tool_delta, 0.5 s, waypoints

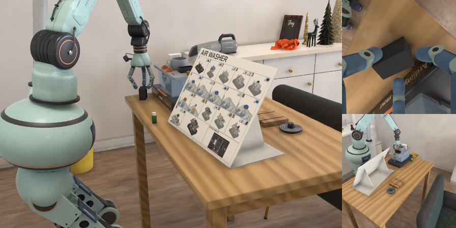R -147 434 1627, 0 100 0, 91 0 41, 50, tips 0 -33 146, 28 16 146, -29 16 146. Base. Camera 496, -1 34 94, 100 4 0

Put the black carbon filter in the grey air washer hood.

R500500511500500500492t500505500i497498500m504498500
